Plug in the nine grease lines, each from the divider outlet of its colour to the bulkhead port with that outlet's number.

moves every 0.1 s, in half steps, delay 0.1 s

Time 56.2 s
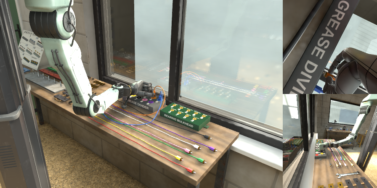C525 R524668607598521499501499600001t523541629i526567631m508554575r486552567e443630498

R500512500
R500512500
R501510498t502511495i503488492
Rt503514494i503486491
Rt503516493i503484489
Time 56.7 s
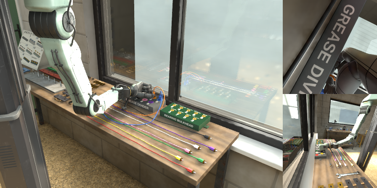C525 R524670607598521499501499600001t521541629i525567631m508554576r486552567e443630499

Rt503517492i502482488
Rt504519490i502481486
R501506498t504524487i503477483
Rt506530481i506472477
R501506498t507531480i507471476
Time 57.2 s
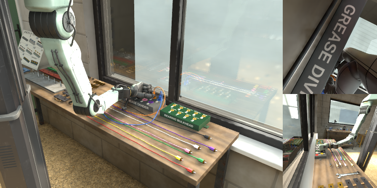C525 R524670607598521499501499600001t521541629i525567631m508554576r486552567e443630499

R502508497t507532480i507470475
R502512497
R502514497
R502516497
R502518497
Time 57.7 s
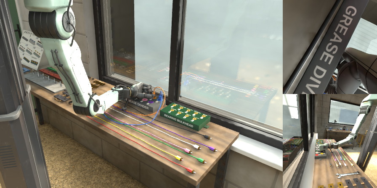C525 R524671607598521499501499600000t520542629i525568632m508554576r486552567e443630499

R504520495
R502522494
R502524494t507531479i507470476
R503526492
R503524492
